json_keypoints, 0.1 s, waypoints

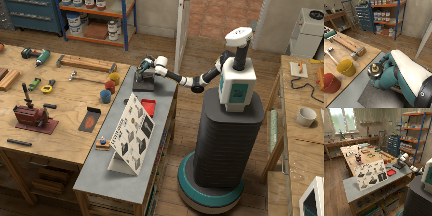R 611 -378 136, 67 12 -73, 17 -98 -1, 30, tips 14 15 124, 13 78 125, 6 43 68, -10 40 60, -21 39 54. Base. Camera 431 1444 1607, 0 -70 -72, -100 -3 2
{"arm": {"points": [530.3, -392.9, 223.7, 606.9, -353.1, 136.6, 615.6, -402.7, 136.2], "thumb": [13.8, 15.4, 124.4], "index": [13.4, 78.4, 124.9], "middle": [6.2, 43.3, 68.2], "ring": [-9.7, 40.5, 60.2], "little": [-21.0, 39.4, 54.4]}, "base": [0.0, 0.0, 0.000]}

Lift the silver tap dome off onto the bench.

{"arm": {"points": [529.4, -392.7, 232.7, 607.1, -359.8, 145.4, 613.6, -396.0, 145.3], "thumb": [18.4, 54.3, 112.2], "index": [19.9, 39.6, 112.1], "middle": [6.2, 43.3, 64.7], "ring": [-9.8, 41.0, 57.7], "little": [-21.1, 40.5, 52.1]}, "base": [-0.1, -0.2, 0.000]}
